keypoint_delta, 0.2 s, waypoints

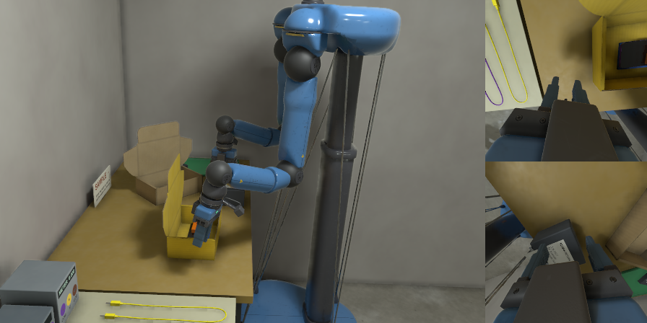R -50 676 1653, 0 100 -1, -97 0 26, 75. L -98 674 1144, -22 97 0, 33 8 94, 29. Base. Camera 798, 1 34 94, 100 -4 0

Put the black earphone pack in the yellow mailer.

R495500552498500496502501509 L500500500 B500500500
